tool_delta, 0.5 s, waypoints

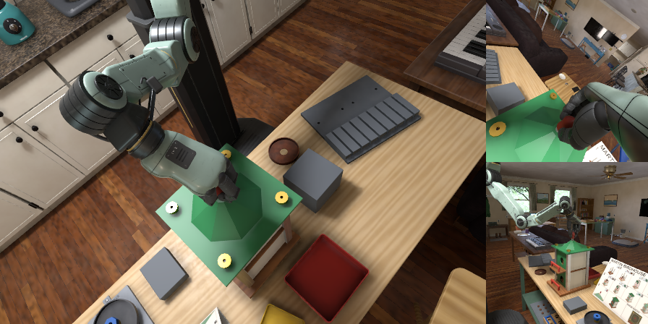R -146 502 251, -1 100 0, 91 1 -40, 16, tips 19 39 148, 31 73 150, 8 76 150, -13 52 67. Base. Camera 915, -15 85 51, 98 18 0

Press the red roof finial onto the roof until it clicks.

R500500504499499500486t501515495i499494498m499492497r500500500 B500500500
